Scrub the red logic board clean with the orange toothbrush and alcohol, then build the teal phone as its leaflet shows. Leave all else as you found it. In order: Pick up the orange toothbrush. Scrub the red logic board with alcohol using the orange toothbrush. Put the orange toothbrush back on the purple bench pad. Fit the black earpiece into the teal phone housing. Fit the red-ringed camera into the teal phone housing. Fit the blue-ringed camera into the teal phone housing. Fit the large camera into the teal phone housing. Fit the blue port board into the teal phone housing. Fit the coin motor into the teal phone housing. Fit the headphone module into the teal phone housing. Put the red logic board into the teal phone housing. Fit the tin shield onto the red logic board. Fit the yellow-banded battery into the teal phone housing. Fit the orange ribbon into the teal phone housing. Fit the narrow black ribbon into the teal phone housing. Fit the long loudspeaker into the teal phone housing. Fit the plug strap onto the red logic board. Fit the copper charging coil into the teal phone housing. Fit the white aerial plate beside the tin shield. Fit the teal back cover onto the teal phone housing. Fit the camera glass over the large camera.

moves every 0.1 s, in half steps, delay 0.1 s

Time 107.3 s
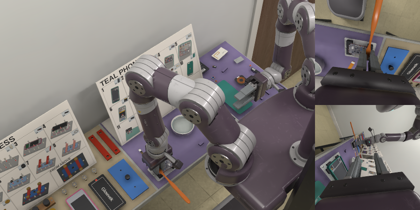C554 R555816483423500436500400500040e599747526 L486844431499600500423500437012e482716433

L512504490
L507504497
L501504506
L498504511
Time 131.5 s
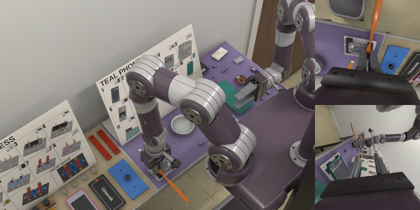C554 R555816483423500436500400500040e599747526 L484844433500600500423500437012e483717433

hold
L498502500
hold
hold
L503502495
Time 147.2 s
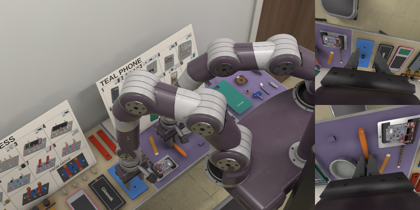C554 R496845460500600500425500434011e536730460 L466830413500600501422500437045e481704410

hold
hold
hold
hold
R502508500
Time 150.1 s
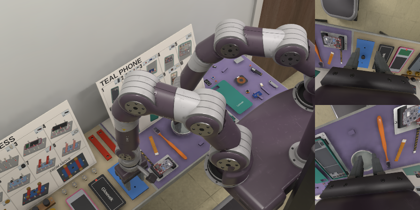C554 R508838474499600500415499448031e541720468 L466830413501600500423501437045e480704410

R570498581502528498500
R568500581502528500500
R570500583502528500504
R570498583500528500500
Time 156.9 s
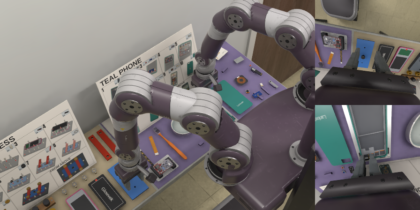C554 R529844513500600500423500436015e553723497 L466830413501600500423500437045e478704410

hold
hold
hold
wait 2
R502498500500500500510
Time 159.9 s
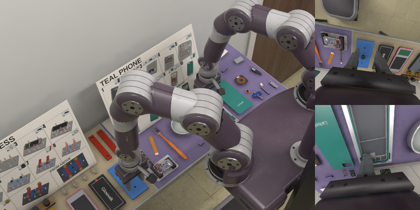C554 R531846511499600501423500436000e552723497 L466830413500600500423501437045e478704410

R521476547498506500500
R537484577500508498539
R545492589500508498500
R543498588500508500505
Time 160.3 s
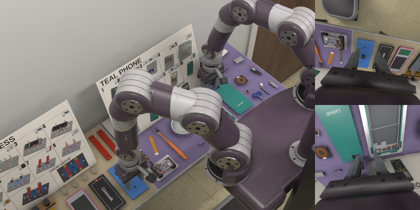C554 R536842523500600500421500439039e557721502 L466830413501600500423501437045e478704410

R530508566500506500500
R519516539
R509510517502502500500
hold
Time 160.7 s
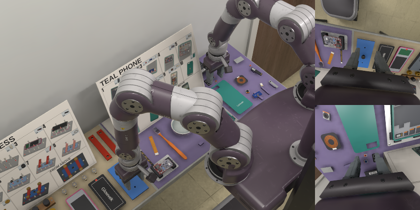C554 R541845535500600499418499442044e563724511 L466830413500600500423500437045e478704410

R502498500
hold
hold
R504502499500504500476
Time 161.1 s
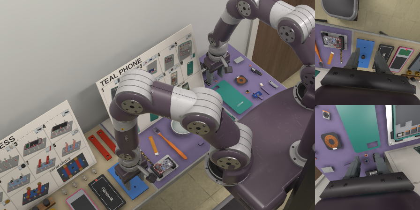C554 R542845536500600500418500443044e563725512 L466830413500600500423500437045e478704410

R508506499500508500473
R508514501500506500500
R506518499
R504520499
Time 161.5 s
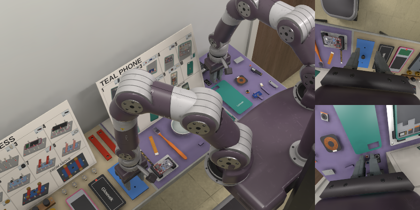C554 R542847536500600500416500446017e563726512 L466830413500600500423500437045e478704410

R502518500
R502510500
hold
hold
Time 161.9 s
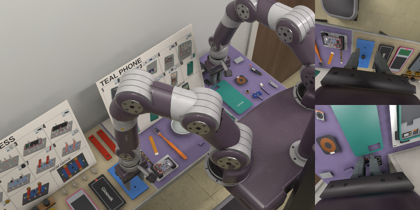C554 R543850536500600500416500446017e563729513 L466830413500600500423500437045e478704410

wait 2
R502502500500500500496
hold
R502502498500500500497
hold
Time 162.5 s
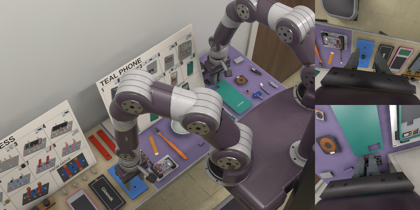C554 R543850536500600500416500446013e563729513 L466830413500600500423500437045e478704410

R502502500500500500497
hold
hold
hold
R502492500
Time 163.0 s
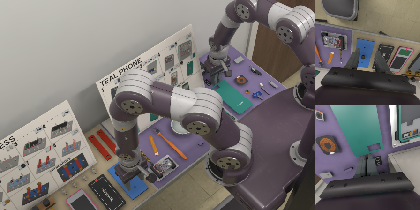C554 R542850536500600500416500446008e563729513 L466830413500600500423500437045e478704410

R502476500
R500464488500514500500
R498466468500540500500
R495476452500560498500
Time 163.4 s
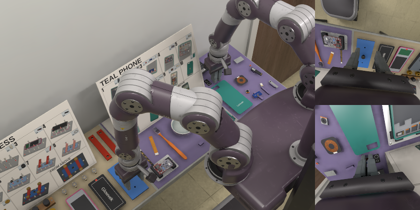C554 R542845534500600500412500453008e563725511 L466830413500600500423500437045e478704410

R491486443500572498500
R487492443500576500500
R484494448500576500500
R477494451500576500500
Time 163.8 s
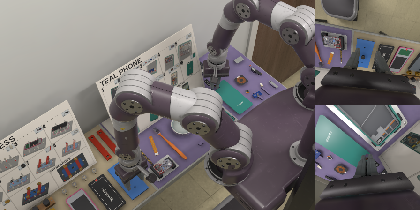C554 R539842522500600501400500504008e560720505 L466830413501600500423500437045e478704410

R465496456500578500500
R457498463500578500500
R450498471500576500500
R457504477500562500500
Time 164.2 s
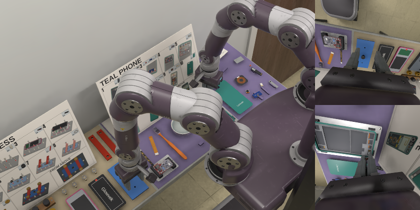C554 R531841513501600501419500558008e555720498 L466830413500600500423500437045e478704410

R473512485500538502500
R487514494500518502500
R498506498
hold
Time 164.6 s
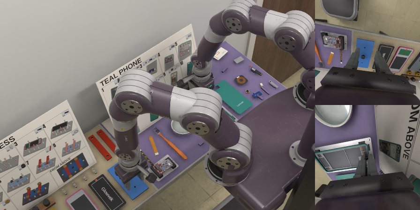C554 R525844511501600500436500577008e551723495 L466830413500600500423500437045e478704410

hold
hold
hold
R506500499
R510502498500500502500
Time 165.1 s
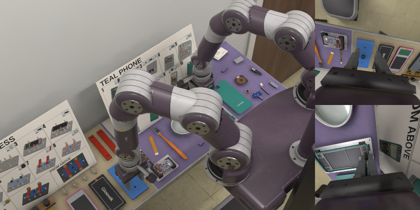C554 R525844510501600500436500577008e551723495 L466830413501600500423500437045e478704410

R508504499
R506504499
hold
hold
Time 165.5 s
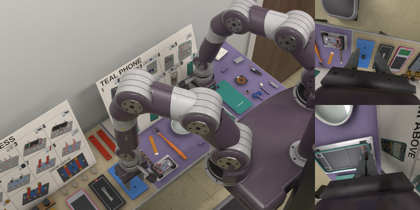C554 R527845510500600500436500577008e551723495 L466830413500600500423500437045e478704410

hold
hold
hold
R504498499500500500505
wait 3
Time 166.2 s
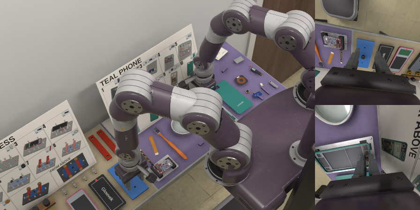C554 R527845510500600500436500577013e551723495 L466830413500600500423500437045e478704410

hold
R502496500
R502494500
hold
R504498497500500502487
R505502493
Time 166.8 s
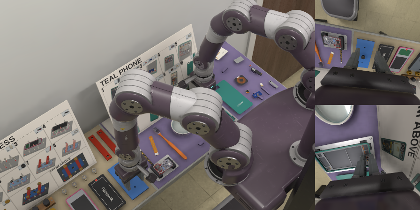C554 R527844510500600501436500577013e551723495 L466830413501600500423500437045e478704410

R505504493
R506506497
R504504499
hold
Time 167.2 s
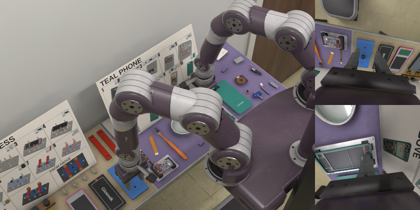C554 R527845509499600501436499577000e551723494 L466830413500600500423500437045e478704410

hold
hold
R502506500
R502510500
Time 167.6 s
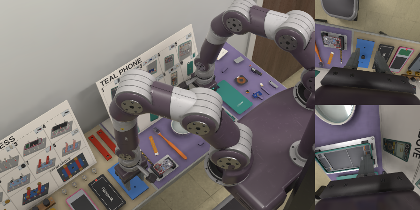C554 R527845509499600501436499577000e551723495 L466830413500600500423500437045e478704410

R502514500
R502516500
R504516499
hold
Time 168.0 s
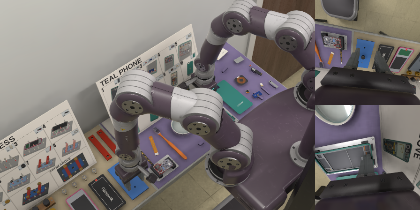C554 R527846509499600501436499577000e551724495 L467830413500600500423501437045e478704410

hold
hold
R507498503498498498500
R511482506498490498510
R518478511500462500507
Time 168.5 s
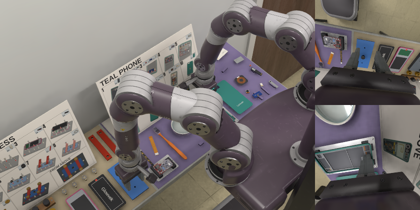C554 R527845509499600501436499577000e551723495 L466830413500600500423501437045e478704410

R523482514500432502500
R527492515500420500505
R528496519500416500509
R528498519498416500500
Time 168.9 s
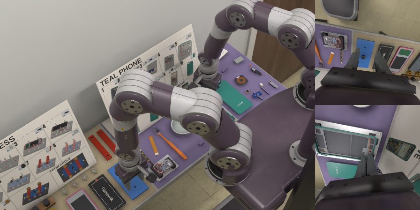C554 R531842512499600500410499543008e554720497 L466830413500600500423500437045e478704410

R526500520498416500504
R524500518500416500500
R522498518500414502505
R520498531500414502500
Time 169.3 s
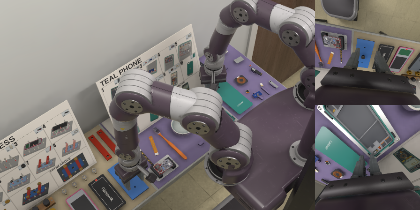C554 R537842517499600500402499481017e557720501 L466830413501600500423500437045e478704410

R518498543500416500504
R512500543500416500500
R507500535500416500504
R502498530500416500500
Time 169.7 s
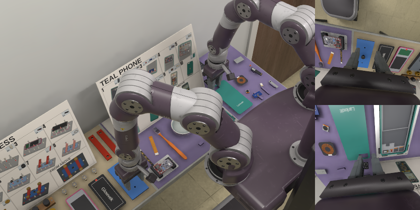C554 R540842524499600499432499426026e561721505 L466830413500600500423500437045e478704410

R501498528500416502504
R504498530500416502500
R504498532502416502505
R504498534502416502500
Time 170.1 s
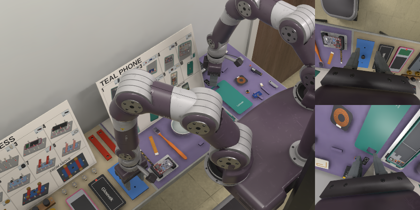C554 R540842531499600498489498401034e562722509 L466830413500600500423500437045e478704410

R502500534500416502504
R502502532500416500500
R504502530502420500500
R502508524502442502500
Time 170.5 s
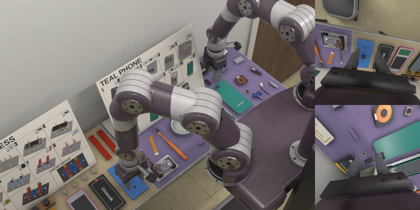C554 R540842538500600499550499414043e564725512 L466830413500600500423500437045e478704410

R503514516500466502500
R503510507
hold
R502498500502500500500
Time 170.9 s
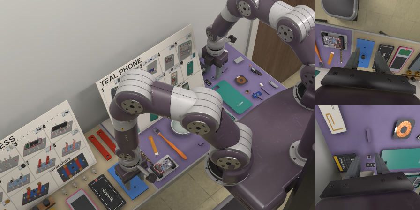C554 R540845542500600499574499432043e564728514 L466830413500600500423500437045e478704410

hold
hold
R505510495500500502477
R507522493
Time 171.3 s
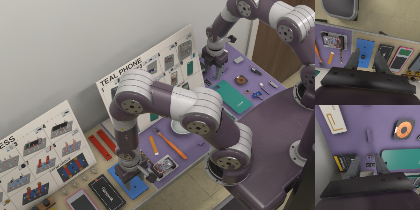C554 R540845542500600500574500432043e564728514 L466830413500600500423500437045e478704410

R507524495
R504520497
R504512497
hold
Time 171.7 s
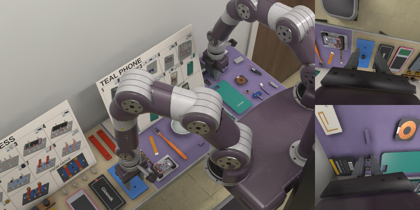C554 R541850541500600500574500432020e564731515 L466830413500600500423500437045e478704410

hold
hold
hold
R502502500498500500496
hold
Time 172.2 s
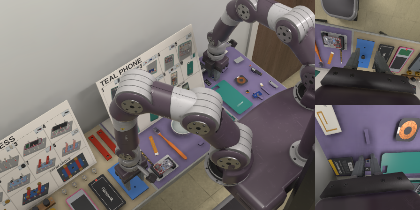C554 R541850541499600500574501432018e564731515 L466830413500600500423500437045e478704410

R504502497500500498496
hold
R504502497498500500497
hold
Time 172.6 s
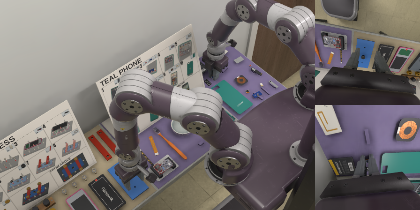C554 R541850542500600500574500432012e563731515 L466830413500600500423500437045e478704410

R504490497500500500497
R503468495
R499458482500518500500
R496468456500550500500
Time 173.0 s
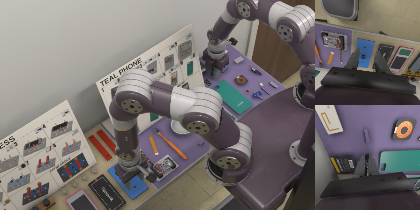C554 R541846541500600500573501431011e564729514 L466830413501600500423500437045e478704410

R496482434500574500500
R494490426500584500500
R490494427498588498500
R485496430498588498500
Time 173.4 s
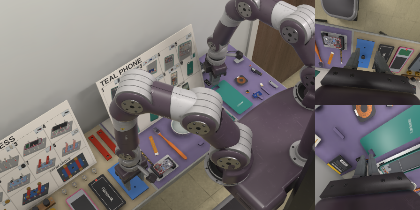C554 R540842527499600501526501403011e562721507 L466830413501600500423500437045e478704410

R476496435500588500500
R467496441500588500500
R456498449498586500500
R447500455498586500500
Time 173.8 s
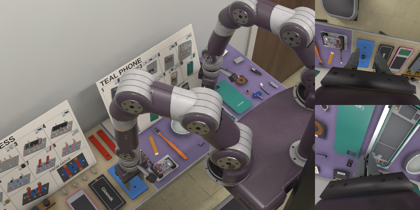C554 R533842513500600501461500408011e556719498 L466830413500600500423500437045e478704410

R451504464500574500500
R465512478500548500500
R482514489498524502500
R495508497498510502500
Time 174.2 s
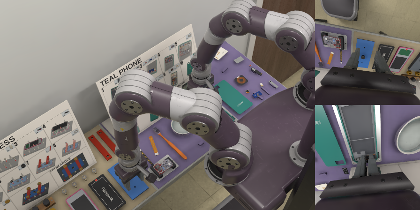C554 R524843507500600500424501435011e550722492 L466830413500600500423501437045e478704410

hold
R502498500
hold
hold
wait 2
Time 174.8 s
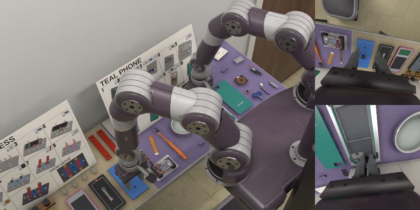C554 R523844507500600500423500437011e550723492 L466830413501600500423501437045e478704410

R506500499
R508502499502498502500
R508504499
R506504497
hold
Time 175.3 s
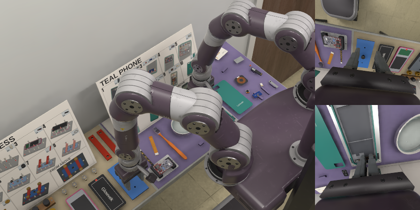C554 R524845506499600501423500436011e550723492 L466830413500600500423500437045e478704410

hold
hold
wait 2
R502498502500500500505
hold
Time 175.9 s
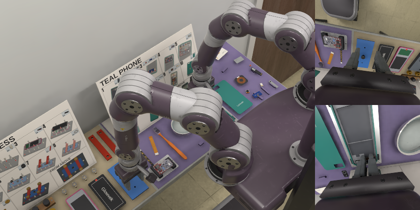C554 R525845506499600501423500436015e550723492 L466830413500600500423500437045e478704410

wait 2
R502496500
R502492500
R504492499
hold
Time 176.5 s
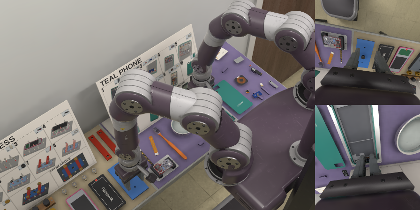C554 R524845506499600501423500436016e550723492 L466830413501600500423500437045e478704410

R502498500500500500484
R502502498
R504504497
R504506499
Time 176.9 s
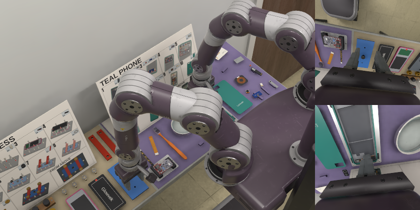C554 R525844506499600501423500436000e550723492 L466830413500600500423500437045e478704410

R502504502
hold
hold
hold
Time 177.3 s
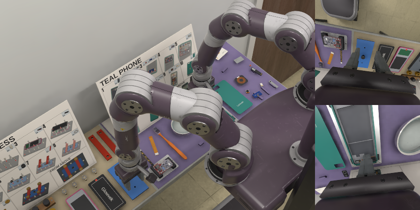C554 R525845506499600501423500436000e550723492 L466830413500600500423501437045e478704410

R502506500
R502510500
R502514500
R502518500
hold
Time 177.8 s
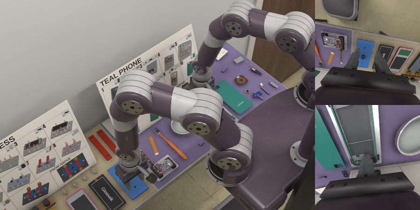C554 R525845506499600501423500436000e549724492 L467830413500600500423501437045e478704410

hold
hold
R509498502
R520482507498492500511
R552478517500470500500
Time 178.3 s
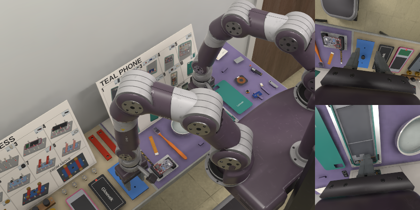C554 R525845506499600501423500436000e550724492 L466830413500600500423501437045e478704410

R584484525500448500515
R600492526498440500500
R603496530500438500510
R602500532500438500500
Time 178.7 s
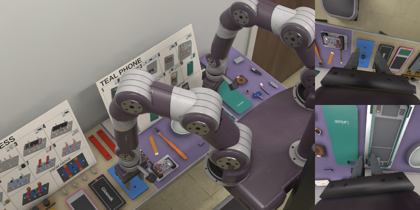C554 R540842511499600500448499415021e558718498 L466830413501600500423501437045e478704410

R599500530500440498510
R599500528500440498500
R593502528500442498503
R571510519500458500500
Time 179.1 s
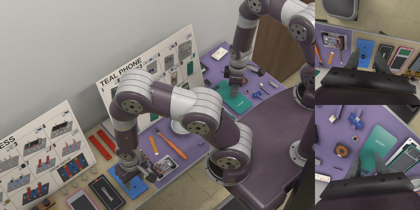C554 R561842518499600500491500400041e571716507 L466830413501600500423501437045e478704410

R543516512500476500500
R519510505500490500500
hold
hold
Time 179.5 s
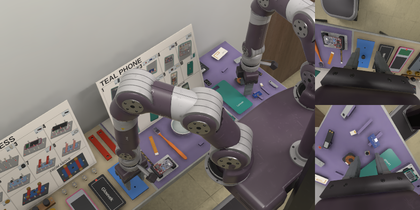C554 R571845522500600500512500401044e577718512 L466830413500600500423500437045e478704410

hold
R502500500
hold
hold
